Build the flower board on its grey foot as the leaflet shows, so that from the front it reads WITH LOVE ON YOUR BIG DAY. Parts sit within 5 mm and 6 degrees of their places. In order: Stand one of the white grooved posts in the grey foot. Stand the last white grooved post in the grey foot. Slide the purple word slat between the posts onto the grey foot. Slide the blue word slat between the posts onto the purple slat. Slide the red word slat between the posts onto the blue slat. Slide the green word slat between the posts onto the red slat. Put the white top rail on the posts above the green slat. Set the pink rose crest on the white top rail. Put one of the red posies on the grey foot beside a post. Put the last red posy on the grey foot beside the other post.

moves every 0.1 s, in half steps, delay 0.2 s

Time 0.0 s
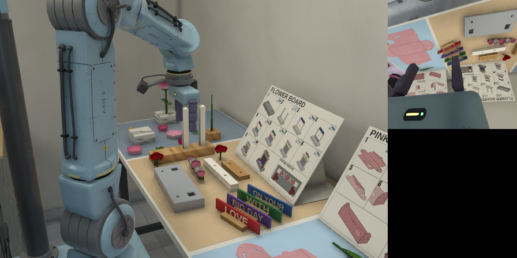C521 R489590494499600499459500591072e454514425

hold
B500504500
B500513500
B500525500
B500537500
B500547500
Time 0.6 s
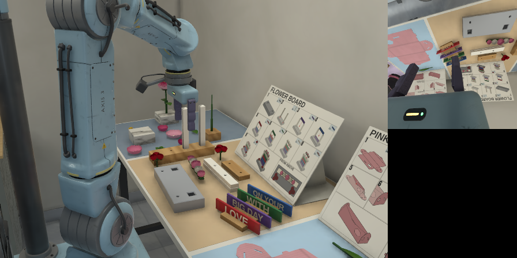C521 R487590499499600500459500591072e452514430

B501555500
B501559500
B500561500
B500559500
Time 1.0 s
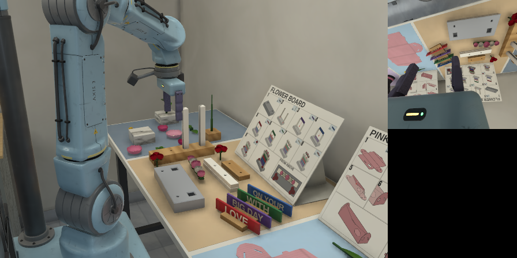C521 R478590520499600500459500591072e442514451

B500555500
B500549500
B501539500
B501528500
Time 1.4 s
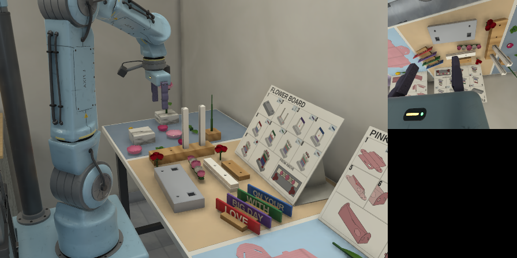C521 R467590543500600499459500591072e432514473

B500517500
hold
hold
hold
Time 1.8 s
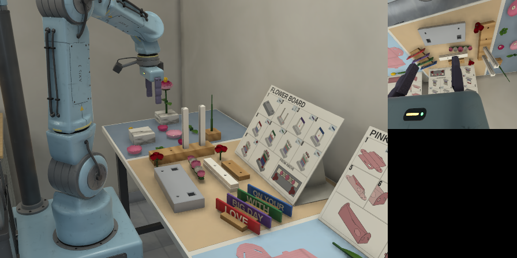C521 R464590550500600499459500591072e429514481

hold
hold
R508502518500500500464
R515506540
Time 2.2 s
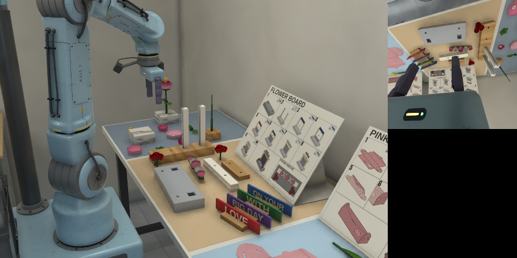C521 R464590550500600499459500591072e429514481

R526512567
R534514585
R537516596
R537518599
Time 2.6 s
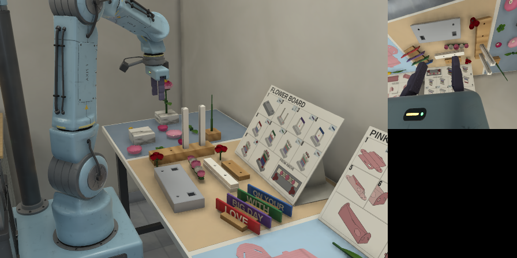C521 R469592563499600499459500591038e436516494

R537520599501502499500
R537522599
R539524600
R539528597
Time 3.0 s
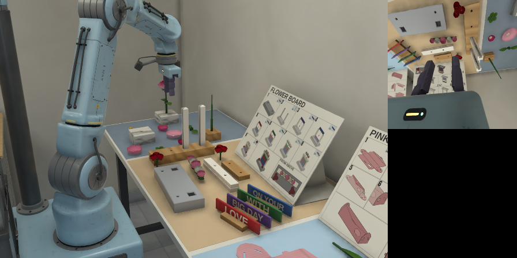C521 R477596585500600499460501591036e445523513

R537536596
R534542590
R527550568
R518550543
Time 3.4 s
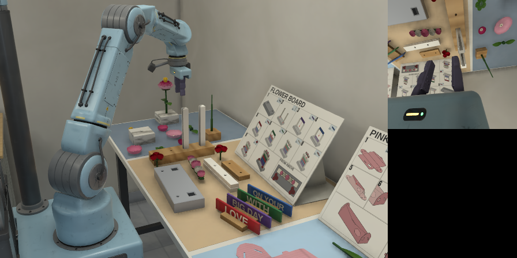C521 R485604606500600499460501591036e454536533

R508538521
R502524507
hold
R500502500
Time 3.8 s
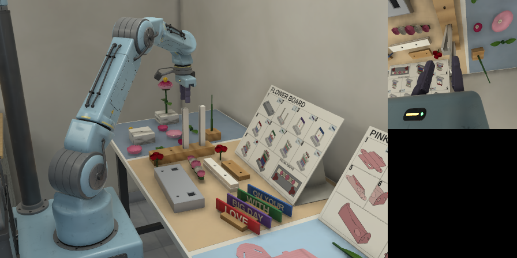C521 R488612612500600499460500591036e457542539

hold
hold
R500514500
R500528500500500500493
R500546500
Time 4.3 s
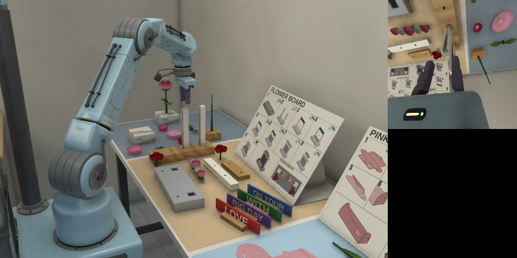C521 R488613612500600500460500591036e457542539

R500554500
R501550499
R503536497
R501524496
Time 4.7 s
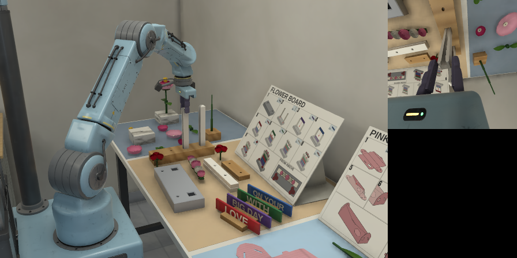C521 R488624612500600500460500591029e458545541

R501514499
R500506500
hold
R499500499
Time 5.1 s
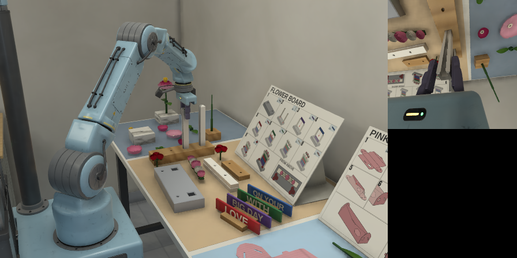C521 R488628611500600500460500591029e459546542

hold
R500500500500502500471
hold
hold
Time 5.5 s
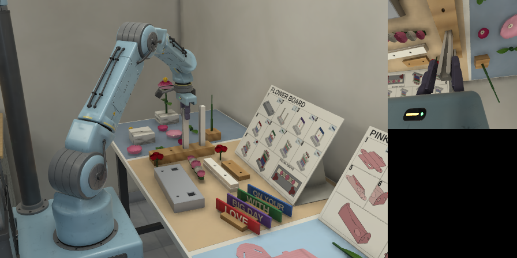C521 R488628611500600500460500592029e458546542

hold
hold
hold
R500496500
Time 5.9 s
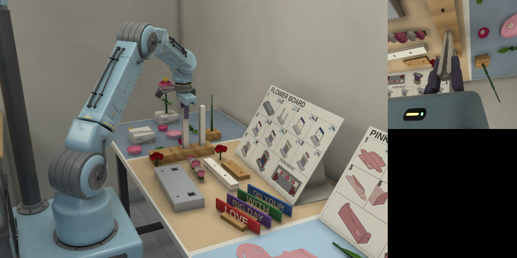C521 R488628611500600500460500592019e458546542

R500482500
R500464500500498500500
R500444500
R500432497500498500500
R498438482500484500500
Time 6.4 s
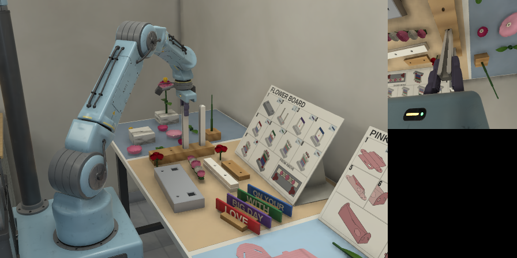C521 R488623611500600499460500591019e458544540

R494452465500468500500
R491468451500456500500
R487478443500450500500
R486486438500446500500
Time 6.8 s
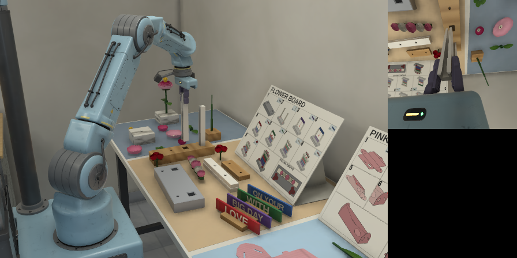C521 R487610606500600500445500584019e456537532

R487490437500444500500
R487494437499444501500
R487496437499444501500
R487500437500446500500
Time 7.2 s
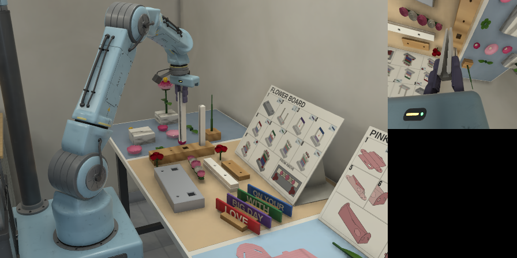C521 R484608592500600500416500554019e455529520

R486502438499446499500
R486506438499444499500
R486510438500444500500
R489514438500446500500
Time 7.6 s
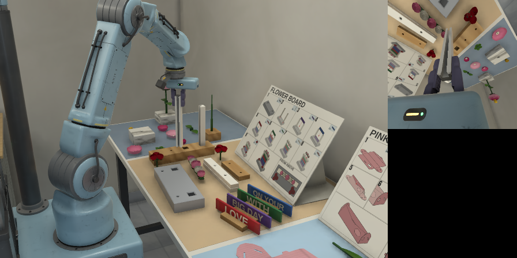C521 R481608578500600500401500515019e452523509

R487520443500450500500
R489530455500460500500
R494534471500474500500
R498530485500486500500
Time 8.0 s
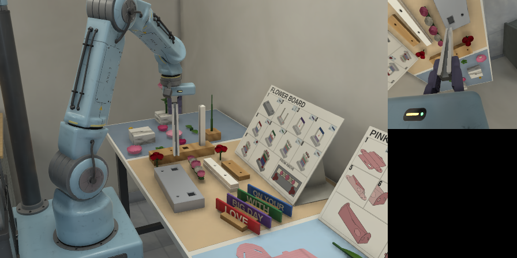C521 R479612565500600500403500476019e449520501

R500518494
R500508500
hold
hold
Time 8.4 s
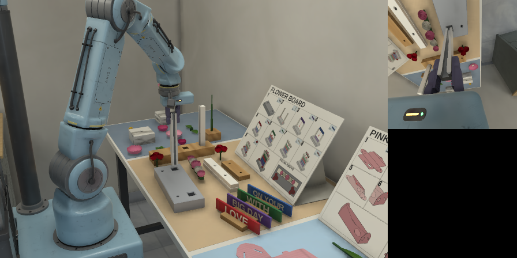C521 R478617562500600500405500467019e450520501

R500508500
R500516500
R500520500
R500518500
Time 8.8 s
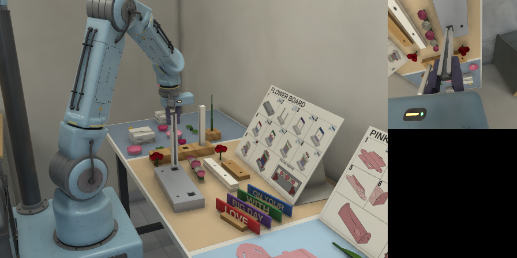C521 R478619562500600500405500468019e451521502

R500518500
R500522500
R500530500
R500534500
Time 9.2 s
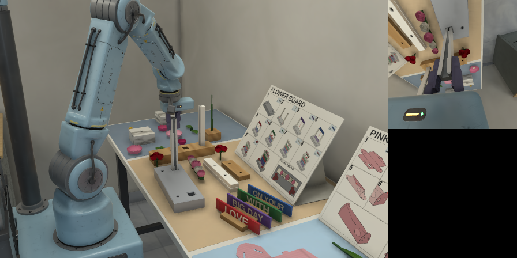C521 R478623562500600500405500468019e453522504

R500526500
R500516500
hold
hold
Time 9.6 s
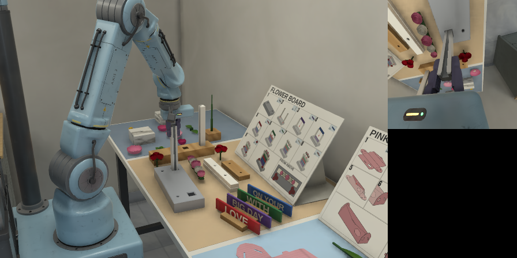C521 R478628563500600500405500468019e455523506

R500500500
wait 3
R500500500500500500513
hold
hold
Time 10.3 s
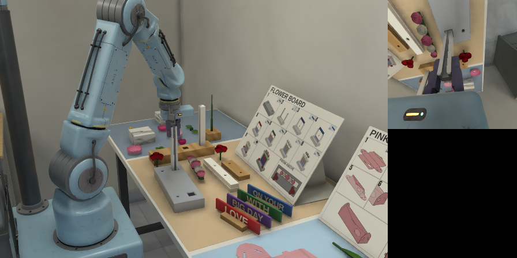C521 R478628563500600500405500468020e455523506

hold
hold
R499498499
R494496497
R494482497
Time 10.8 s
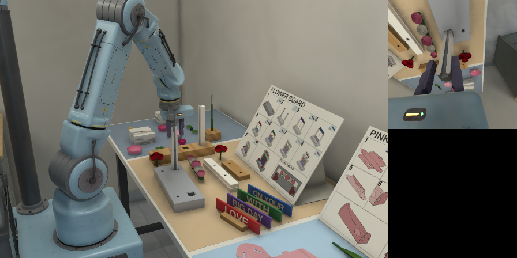C521 R478628562500600500405500468032e455523506

R499464499
R500444500
R502428504500500500504
R511430524
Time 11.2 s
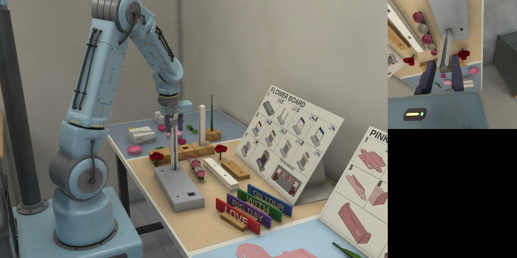C521 R477621562500600500405500468032e451521502

R525440550500498500500
R536456573499496501500
R541468586500496500500
R545480593500496500500
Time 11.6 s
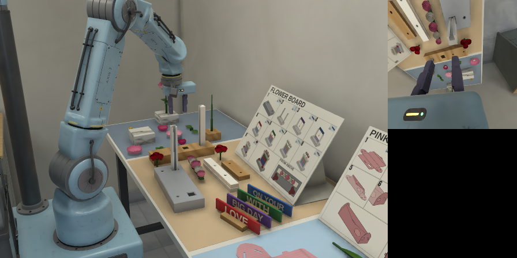C521 R481608570500600500406500467036e450520502

R545486593500496500500
R547494594500496500500
R545500593500496500500
R545510593500496500500
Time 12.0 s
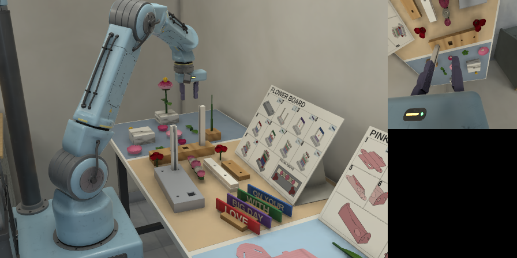C521 R492604592500600500407499463036e463532519

R545518590500496500500
R535530572
R523540548501498499500
R512534525
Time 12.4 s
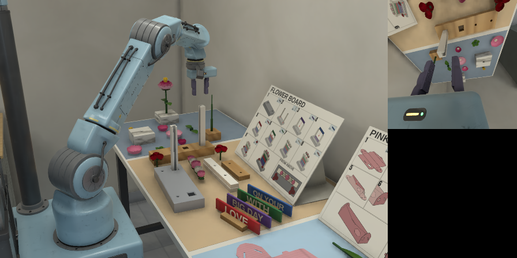C521 R501608611499600499408499461036e470547536

R506524508
R500512500
hold
hold
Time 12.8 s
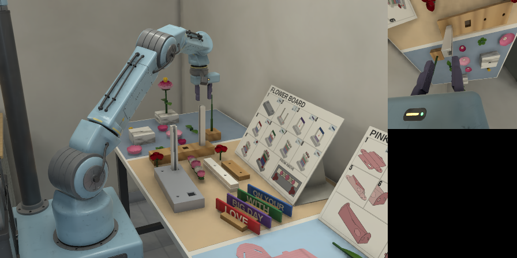C521 R502613614500600499408500460036e472551540

hold
R499520499
R497542500500498500493
R499560501
R501562501
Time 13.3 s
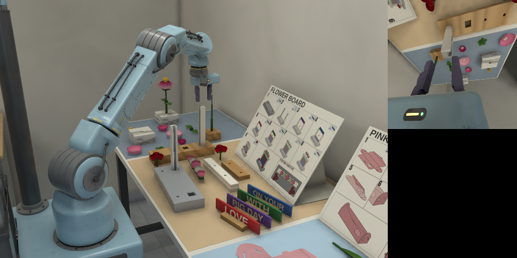C521 R502616614500600500408500460036e472552540

R503548500
R503526500
R501510501
hold
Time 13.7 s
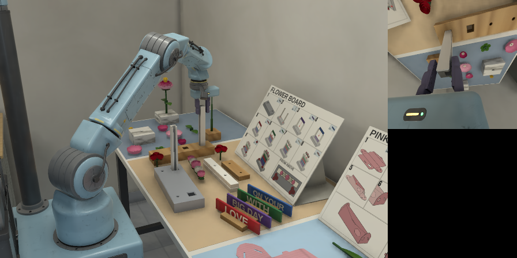C521 R502628614500600499409500460029e474555541

hold
hold
R500500500500500500471
hold
hold
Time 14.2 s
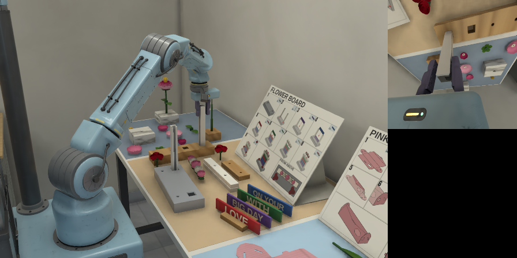C521 R503628614500600500408500460029e474555541

hold
hold
hold
R500490500
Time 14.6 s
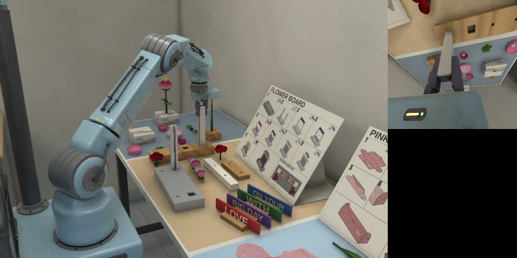C521 R503628614500600500408500460019e474555541

R500474500
R501452499
R501434499
R498428485500508500500
R495438461500520500500
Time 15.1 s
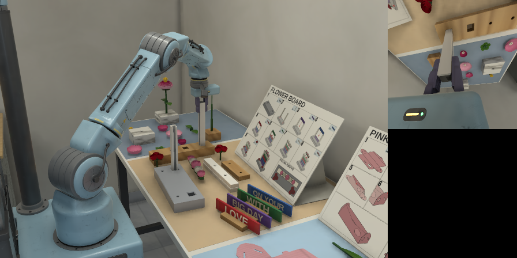C521 R503621614500600500408500460019e473552540

R494452432500534500500
R493464410500548500500
R491474397500554500500
R489480393499556501500
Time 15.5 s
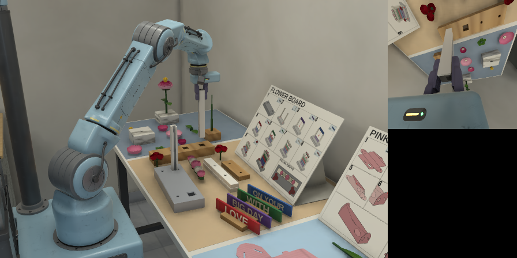C521 R502609604500600500402500478019e468540528

R489488393499554501500
R489492393500554500500
R491494394500556500500
R489498396499556501500
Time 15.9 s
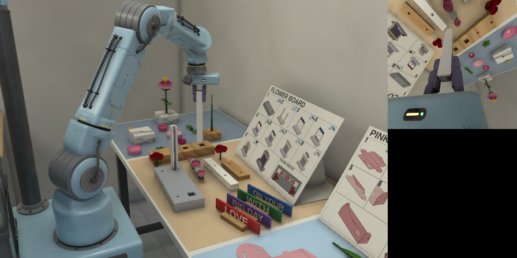C521 R500605580500600500402500520019e459527511

R491502394499556501500
R489506393500554500500
R489508393499554499500
R491512394497554500500
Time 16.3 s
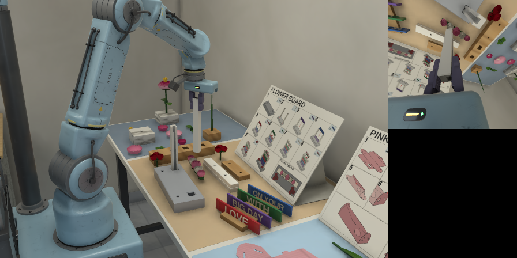C521 R497605557499600500419499559019e449519498

R491520394499554501500
R491528397500554500500
R492534417500544500500
R495540444499528501500
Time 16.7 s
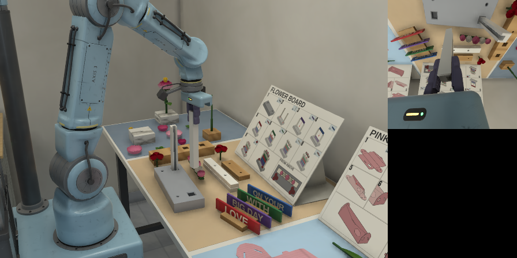C521 R495609534500600500450500586019e441516487

R499536472499514501500
R499526489500506500500
R500514497
hold
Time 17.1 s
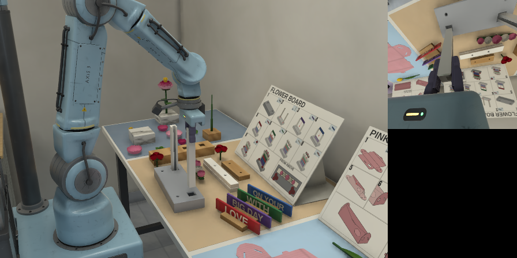C521 R494616523499600500467500595019e441516486

R500500503
hold
hold
hold
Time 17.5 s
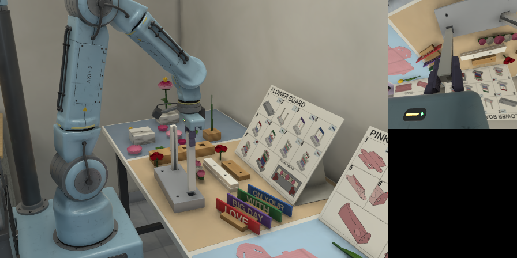C521 R494618523499600500467500595019e442516486

R500508500
R499518501
R499522501
R499524501
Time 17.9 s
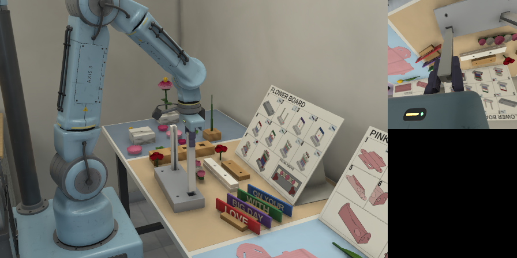C521 R494619523499600500467500595019e443516487

R500532500
R500538500
R500534500
R500520500
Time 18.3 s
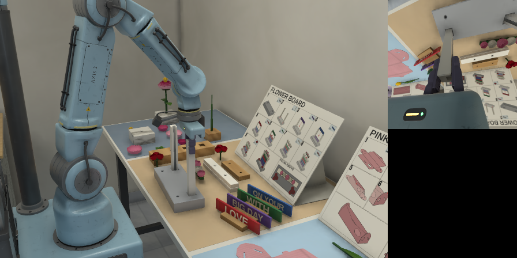C521 R494626523499600500467500595019e447517490

hold
R500502500
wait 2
R500502500500500500513
hold
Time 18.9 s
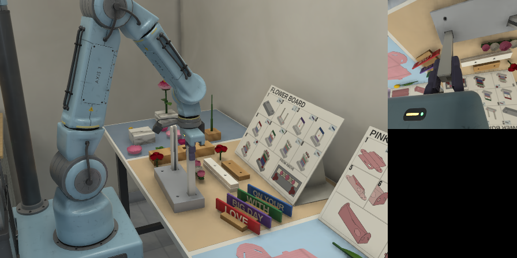C521 R494629523499600500467500595019e449518491

hold
hold
R499498501
R499494504
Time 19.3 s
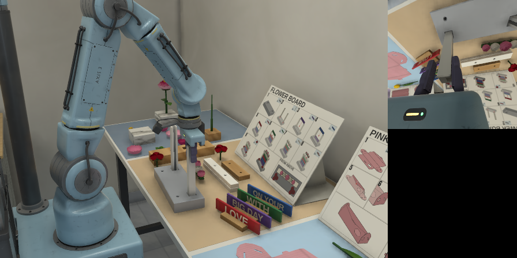C521 R494629523499600500467500595032e449518492

R499484504
R499470501
R499452501
R500434500
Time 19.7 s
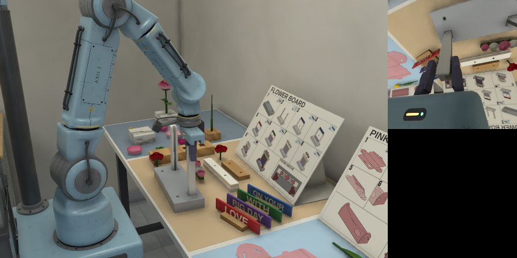C521 R494627524499600500467500595032e447517490

R510434495500506500500
R528450485500518500500
R548474474500532500490
R568494461500546500500
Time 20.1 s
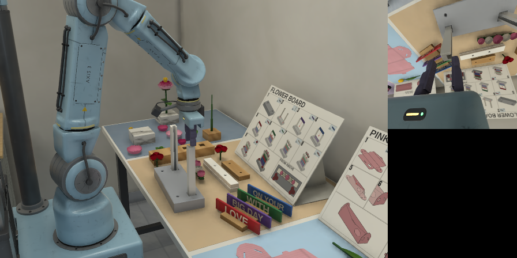C521 R495613523500600500471500596032e440516485

R579512455500552500500
R583522454500556500500
R583528454500558500500
R583534454500556500500
